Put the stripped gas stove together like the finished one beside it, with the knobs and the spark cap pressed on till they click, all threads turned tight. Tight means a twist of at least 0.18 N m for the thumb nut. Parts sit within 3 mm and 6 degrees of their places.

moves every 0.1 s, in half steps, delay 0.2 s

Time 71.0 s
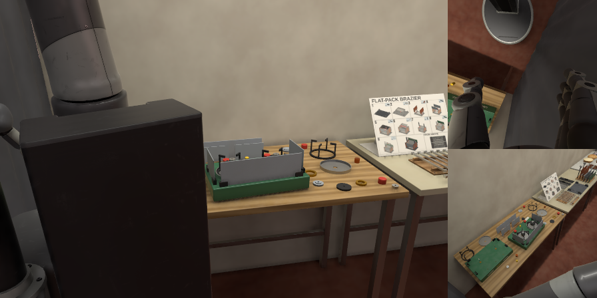C521 R371578418500600500413500451153t500408676i530590678m500590678r470590678e442456373

hold
B500500498
B500500493
B500500485
B500500477
R501500502 B500500469
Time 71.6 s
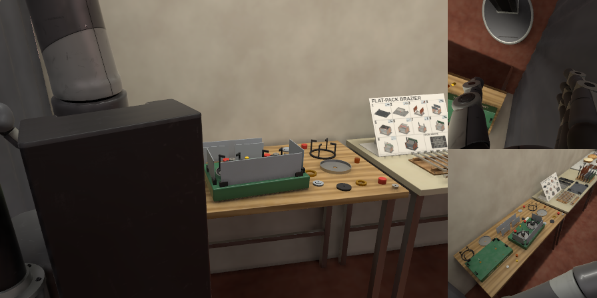C521 R372578419500600500412500452153t500408676i530590678m500590678r470590678e442456373

B500500463
B500500457
B500500451
B500500444
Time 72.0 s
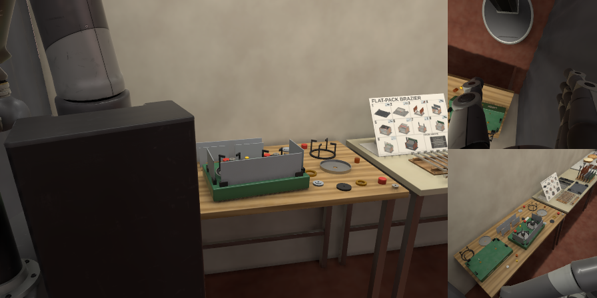C521 R377578427500600500408500461153t500408676i530590678m500590678r470590678e442456374

R503500501 B500500439
B500500435
B500500430
B500500426
